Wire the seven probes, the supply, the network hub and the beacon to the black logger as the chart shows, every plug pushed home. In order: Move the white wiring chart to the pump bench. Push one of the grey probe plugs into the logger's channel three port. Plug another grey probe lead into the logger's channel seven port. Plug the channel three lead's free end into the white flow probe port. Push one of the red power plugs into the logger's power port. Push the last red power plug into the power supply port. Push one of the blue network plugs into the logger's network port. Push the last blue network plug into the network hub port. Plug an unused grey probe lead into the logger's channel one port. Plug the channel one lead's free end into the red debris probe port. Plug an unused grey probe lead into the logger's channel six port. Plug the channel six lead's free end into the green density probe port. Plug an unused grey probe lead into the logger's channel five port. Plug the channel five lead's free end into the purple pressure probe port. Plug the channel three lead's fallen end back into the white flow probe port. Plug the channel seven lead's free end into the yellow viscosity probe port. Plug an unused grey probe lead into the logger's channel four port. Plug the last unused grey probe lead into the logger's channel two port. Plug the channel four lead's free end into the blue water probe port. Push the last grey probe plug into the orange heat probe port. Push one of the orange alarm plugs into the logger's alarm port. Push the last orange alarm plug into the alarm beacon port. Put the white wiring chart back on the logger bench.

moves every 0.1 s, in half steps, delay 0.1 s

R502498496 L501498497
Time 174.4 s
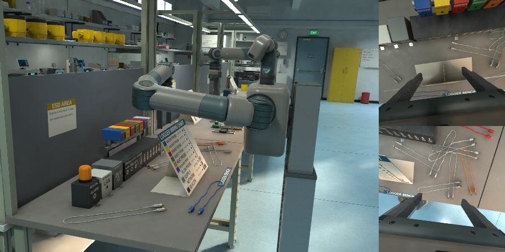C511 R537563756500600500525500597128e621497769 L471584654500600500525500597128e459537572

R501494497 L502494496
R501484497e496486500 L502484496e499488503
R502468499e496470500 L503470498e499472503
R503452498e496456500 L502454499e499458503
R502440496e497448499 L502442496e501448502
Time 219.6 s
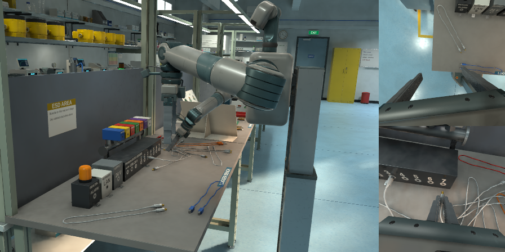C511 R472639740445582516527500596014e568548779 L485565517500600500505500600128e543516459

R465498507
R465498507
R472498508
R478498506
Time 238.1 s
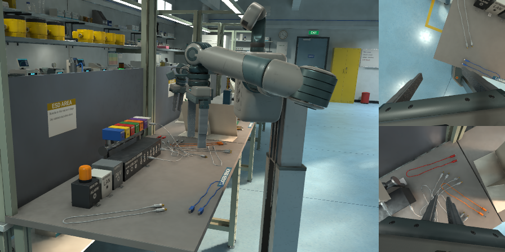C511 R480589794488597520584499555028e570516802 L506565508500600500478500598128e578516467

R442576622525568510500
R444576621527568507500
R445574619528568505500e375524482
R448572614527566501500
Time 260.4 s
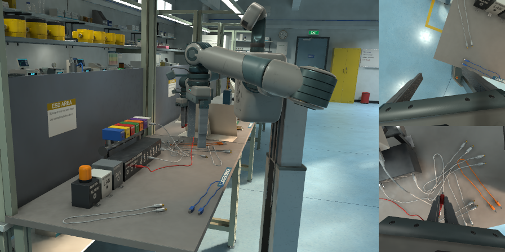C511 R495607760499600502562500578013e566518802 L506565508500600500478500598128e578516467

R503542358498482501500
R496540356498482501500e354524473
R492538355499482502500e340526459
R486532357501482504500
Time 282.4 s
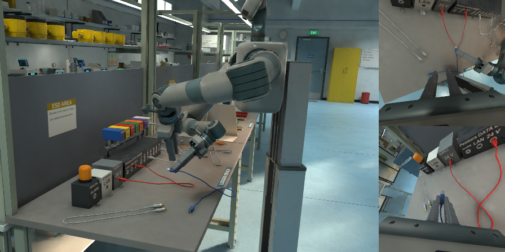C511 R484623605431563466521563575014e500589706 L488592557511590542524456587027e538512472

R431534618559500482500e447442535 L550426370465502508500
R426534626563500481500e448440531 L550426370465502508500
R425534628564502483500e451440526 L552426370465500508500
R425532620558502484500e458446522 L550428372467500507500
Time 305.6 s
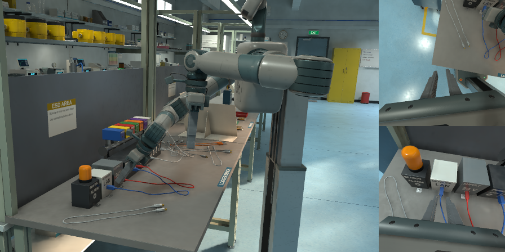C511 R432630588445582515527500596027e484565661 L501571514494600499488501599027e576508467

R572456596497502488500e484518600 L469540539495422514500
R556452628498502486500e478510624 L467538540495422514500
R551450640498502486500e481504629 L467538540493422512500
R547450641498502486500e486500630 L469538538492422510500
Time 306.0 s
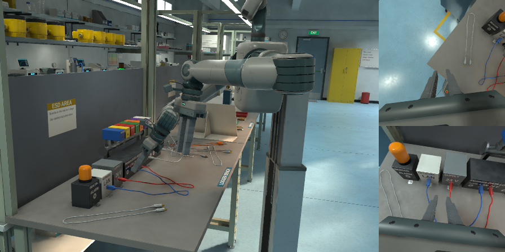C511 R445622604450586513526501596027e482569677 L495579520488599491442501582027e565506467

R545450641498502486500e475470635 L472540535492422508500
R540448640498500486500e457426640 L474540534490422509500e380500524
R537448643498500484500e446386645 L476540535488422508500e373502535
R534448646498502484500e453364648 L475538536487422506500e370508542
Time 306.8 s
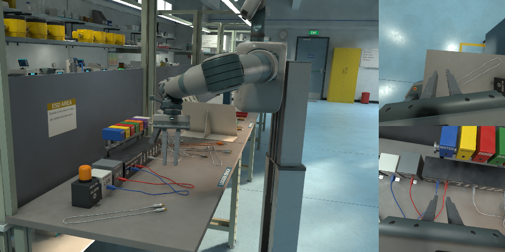C511 R457604654465593509527501596027e473544729 L484594533501595470400501498027e522509478

R520448648498502484500e566438652 L480538541487422499500
R518452649498500484500 L480540541487422497500
R515452647496500486500 L481540543488422495500
R515452645496500486500 L481538543490422492500
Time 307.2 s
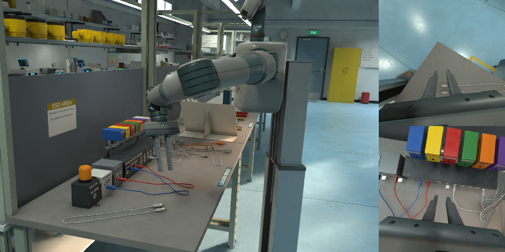C511 R461595681474596507527500596027e484533757 L480602540519592467413500450027e506514489

R519452644496502486500 L481538545492422492500
R526452640498502486500 L479538545492424492500
R535450636499500488500 L480540547494424491500
R546450631497500488500 L478540548495422491500e472532535
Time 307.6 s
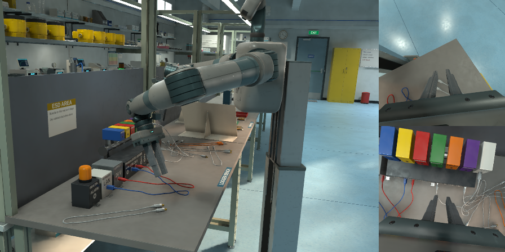C511 R464586707482598505527500596027e505523780 L476609548539589476447500415027e497520497

R559450625497500488500 L478540548497422490500
R572450619497500488500 L476538548497422490500
R581450615499500488500 L476540550499424490500
R592450610499500488500 L475540546501430489500
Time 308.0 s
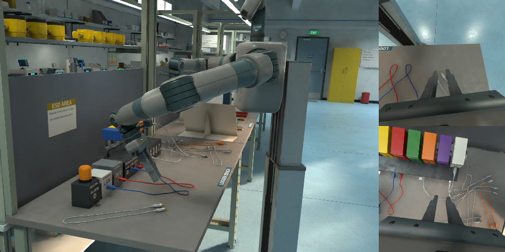C511 R475578729489599502527501596027e530513795 L472616557552585497494500400027e493527503

R597450606498500486500 L478542539502438491500
R597452598496500486500 L485544527501458496500
R591456589497502488500 L494542514501476498500
R573464569500502492500 L499530504
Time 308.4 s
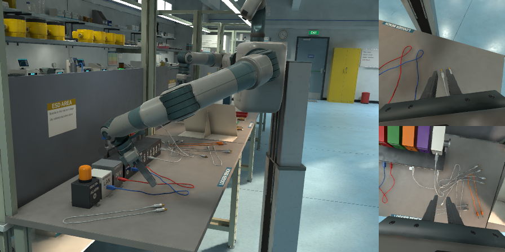C511 R491569748496600500527501596027e557505801 L468624564555582516528499404027e493533505

R553474550500500494500
R528486528
R511494511
hold
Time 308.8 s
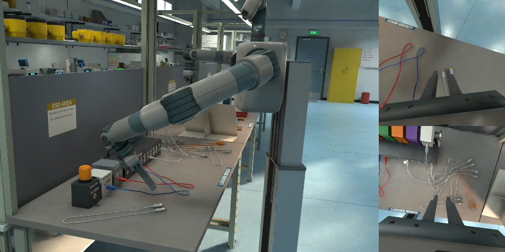C511 R500565757499600500527501596027e573501801 L468627564555582518531500405027e493536506

hold
hold
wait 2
R503498495 L503498497
hold
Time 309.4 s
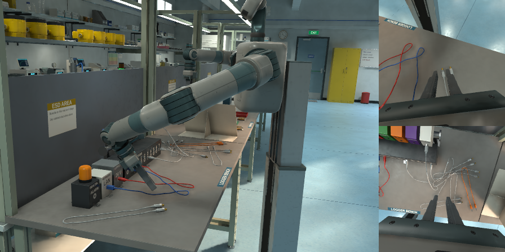C511 R500565757500600500527500596027e573501801 L468627564555582517530500405027e493536506

hold
hold
R501498498 L508516498
L515536500500498500500
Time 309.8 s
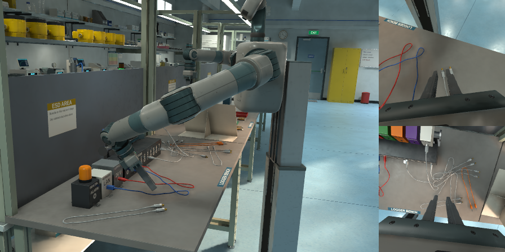C511 R500565757500600500527500596027e573501801 L468627564555582517530500405027e493536506

L523560502500496500500
L526572503
L521570501500496500500
L515558500
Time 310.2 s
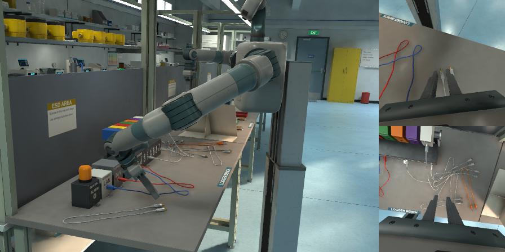C511 R500565757500600500527500596027e573501801 L471638564555582518532500405027e494541507

L506546500
L504538501
L502524499
hold
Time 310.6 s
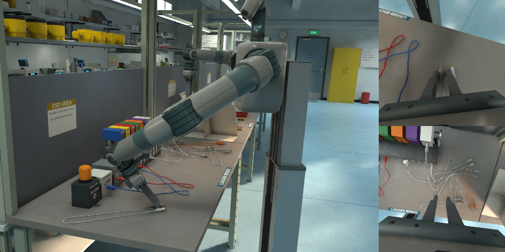C511 R500565757500600500527500596027e573501801 L472646565555582519533500406027e495546509

hold
hold
L501498498501500502473
hold
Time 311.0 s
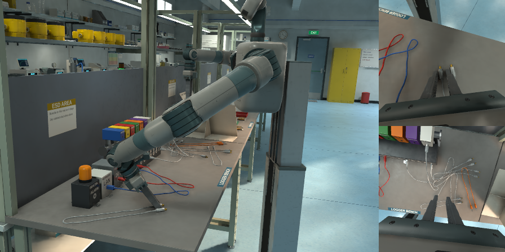C511 R500565757500600500527500596027e573501801 L473647565555582519533500406026e495547510

hold
hold
L499490498
L497472497
L493448496
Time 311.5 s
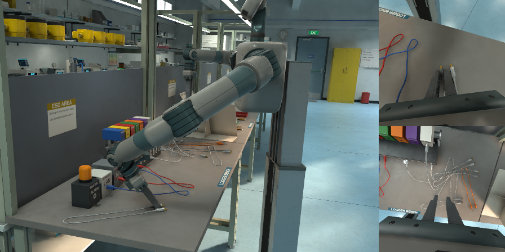C511 R500565757500600500527500596027e573501801 L472647564554582519533500406013e495547509

L488426495
L486420494e492454486
L488430495
L492452494
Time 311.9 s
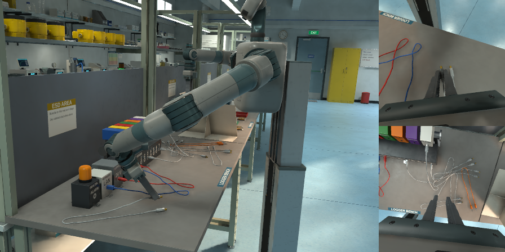C511 R500565757500600500527500596027e573501801 L470636564554582519533500406013e495540506

hold
hold
L502498499
hold
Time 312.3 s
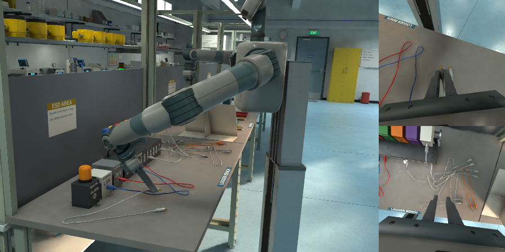C511 R500565757500600500527500596027e573501801 L469630563554582519533500406013e494537505

hold
L504494507500510500500
L505490517500522500500
L507482533500540500500
L508476544498554501500
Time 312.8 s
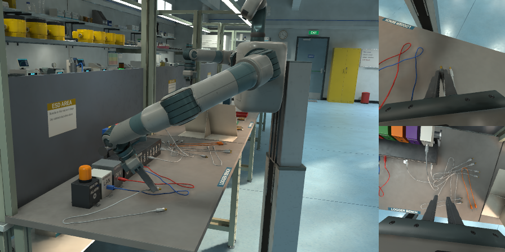C511 R500565757500600500527500596027e573501801 L469629565555582516528500404013e493537507

L506472554498566501500
L508470558500572500500
L506468561500574500500
L504468561500574500500
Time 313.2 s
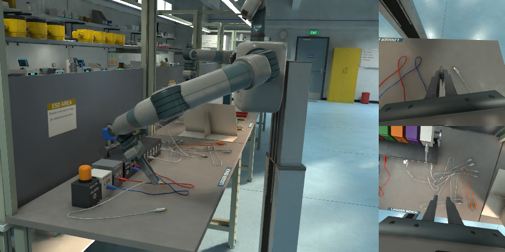C511 R500565757500600500527500596027e573501801 L470625574557582494490500400013e483535519

L502468562500574500500
L502470562499574498500
L500468562499574498500e453474602
L499468565500576500500e453452608
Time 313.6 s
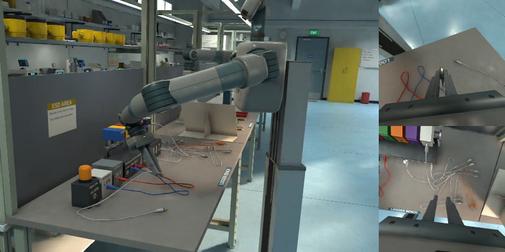C511 R500565757500600500527500596027e573501801 L470619585548582469446500416013e474533535

L499470565500576500500e458448611
L498472567500574500500e467454606
L498476567500574500500e472450611
L496480568502574499500e479452612
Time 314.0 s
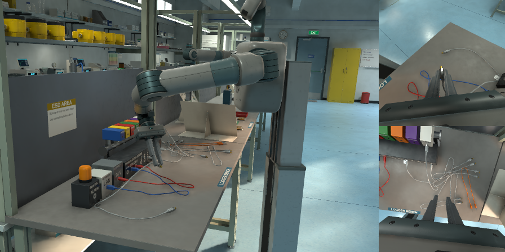C511 R500565757500600500527500596027e573501801 L470614597529582450413500450013e466525554

L496488569502574499500
R503498497 L496496569502574499500
L495504572500574500500
L495510574501576502500
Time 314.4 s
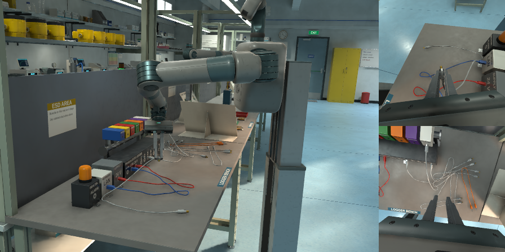C511 R500565757500600500527500596027e572501801 L469612610504582443400500494013e463518573

L496516576501576502500
L496522578502576501500
L497528580502574499500e511512570
L497532580500574500500e512520559
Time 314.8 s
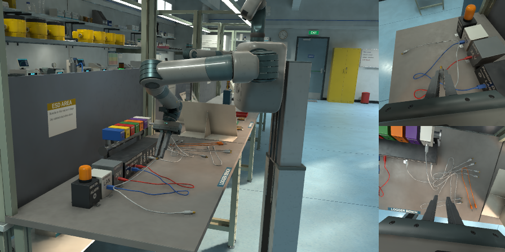C511 R500565757500600500527500596027e572501801 L467615624476582447409500541013e464518588

L497534582500574500500
L499534581500576500500e514526542
L502534582502576499500e510534522
L502534584502576499500e511556501
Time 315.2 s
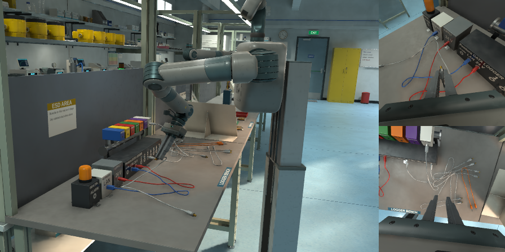C511 R500565757500600500527500596027e572501801 L466621639455581463437501578013e466521598

L502534584502576499500e510552497
L504532584502574499500e509548494
L505532586502574501500e507536494
L504534584502572501500e506524498
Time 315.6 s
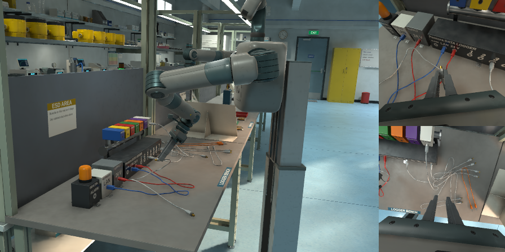C511 R500565757500600500527500596027e572501801 L467627655444582488480501598013e468530599

L491530573502562501500e504520493
L477530560502548499500e502520485
L456528543502530499500e502520483
L441526533502516499500e502512491
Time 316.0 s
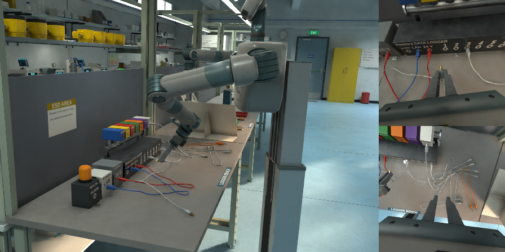C511 R500565757500600500527500596027e572501801 L465634669443582511519501598013e469534598

L439522521e502506499
L450516514e501502504
L471508506500502500500e501502502
L488502501
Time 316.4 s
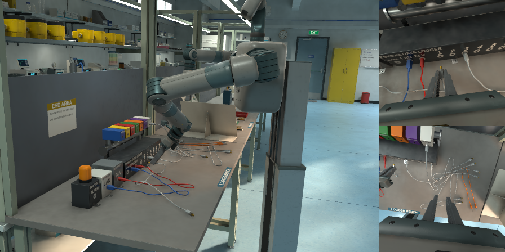C511 R500565757500600500527500596027e572501801 L455638674445582515526500597013e469536597

hold
L501498498
hold
hold
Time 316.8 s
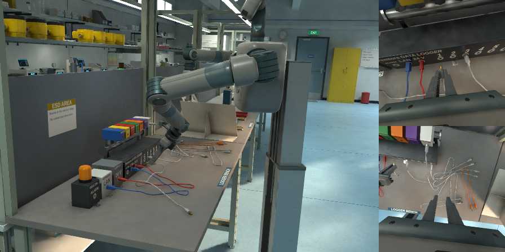C511 R500565757500600500527500596027e572501801 L453639674445582515527500596013e469536597

L488498503
L475498507
L467498509
L468498511
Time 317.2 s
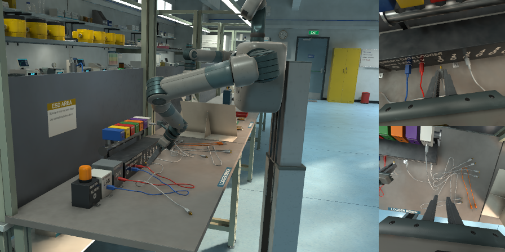C511 R500565757500600500527500596027e572501801 L450639675445582515527500596013e469535597

L474498509
L479498506
L480498503
L480498503
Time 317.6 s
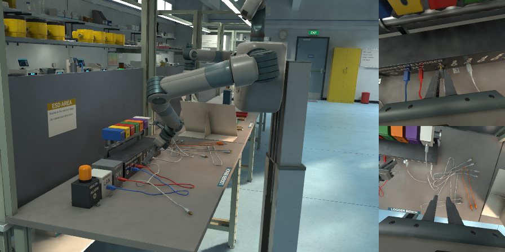C511 R500565757500600500527500596027e572501801 L446639677445582515527500596013e469535598

L476498504
L474498505
hold
hold
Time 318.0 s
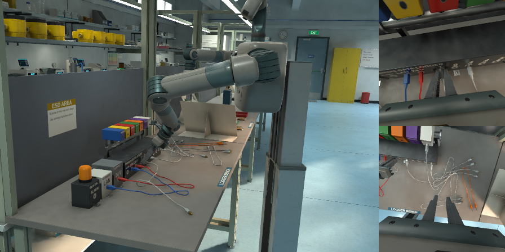C511 R500565757500600500527500596027e572501801 L443639677446583515527500596013e469534598

hold
L490498501
L494498500501500504515
L496498499501500504514
hold
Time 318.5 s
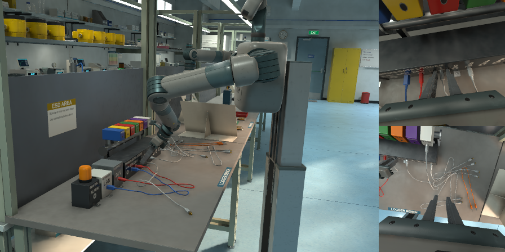C511 R500565757500600500527500596027e572502801 L442639678445582515527500596029e469534599

hold
hold
L501498498
hold
hold
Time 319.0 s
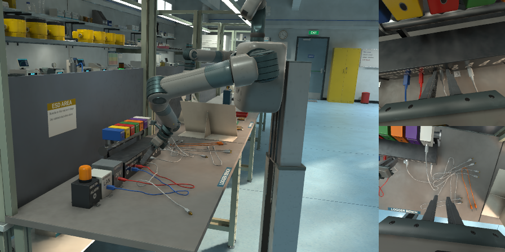C511 R500565757500600500527500596027e572501801 L442639678445582515527500596027e469535599

L513482494
L526464491
L546452487
L561452481500498500500
L582462465500494500500
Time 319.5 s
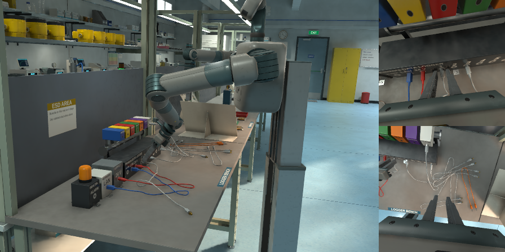C511 R500565757500600500527500596027e572501801 L446634677445582515527500596027e468531597

L591472446500484500500
L583482417500464500500
L562488392500444500500
L546490373498430501500
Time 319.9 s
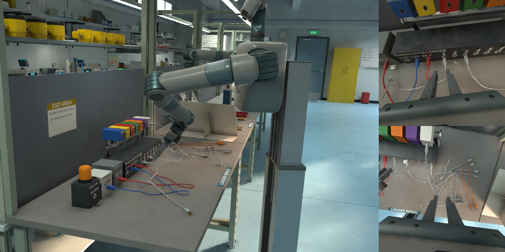C511 R500565757500600500527500596027e572501801 L461628668444582510518500598027e468531594

L538492365498422501500
L540492365498420501500
L539494363498420501500e502520462
L542492364498420501500e495496466
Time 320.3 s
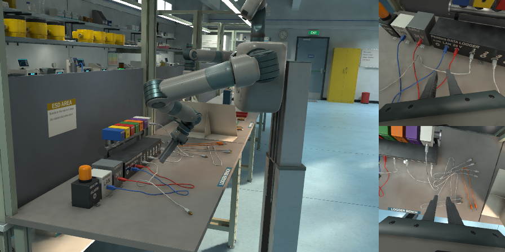C511 R500565757500600500527500596027e572501801 L468627645445582485473500596027e468538587

L542492366498420501500e492484465
L546492365498420501500e490476455
L547492367498420501500e488468447
L547492367500420500500e490468434
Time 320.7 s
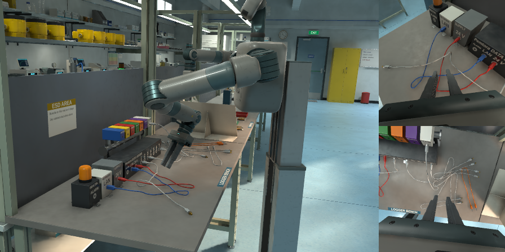C511 R500565757500600500527500596027e572501801 L476626622458582461431499572027e467537579

L547492369499420498500e501488411
L548490371499420498500e509498388
L550492372499420498500
L551492374498422501500
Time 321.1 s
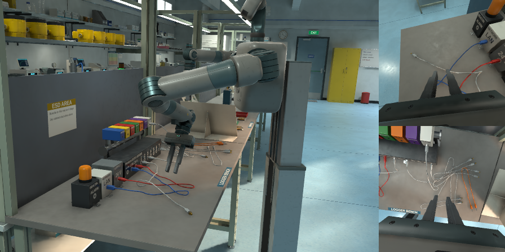C511 R500565757500600500527500596027e572501801 L484624598482582446405500531027e467533564

L551492376498422501500
L550492381498422501500
L549492383499422498500
L545496392499430498500
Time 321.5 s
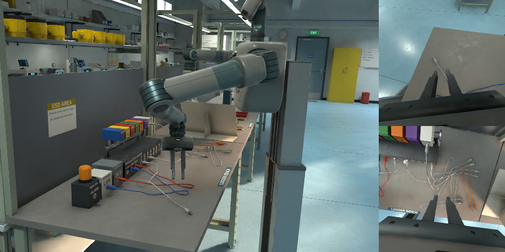C511 R500565757500600500527500596027e573501801 L492623576509582444402499483027e473533538

L539504407500438500500
L527518439500458500500
L514528467500478500500
L505522488
